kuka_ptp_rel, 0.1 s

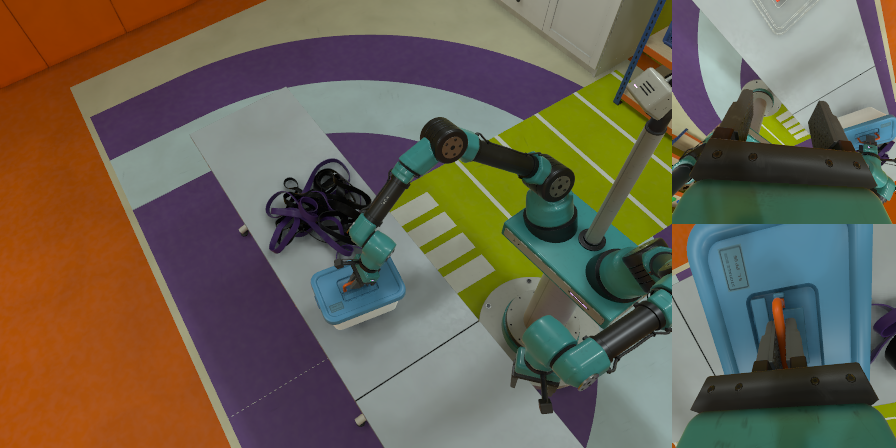R joints 10 41 85 134 -26 36, 741 -325 169, 49 -12 -86, -24 -97 -1, 9. L joints -4 25 65 152 -85 43, 640 273 495, 11 14 -99, 63 -78 -4, 70. Camera 1119 397 1805, -24 -49 -84, -82 57 -10

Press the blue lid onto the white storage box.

R: PTP_REL {A1 -0.03, A2 -0.02, A3 0.13, A4 -0.18, A5 0.06, A6 0.22}
R: GRIP(0.4)
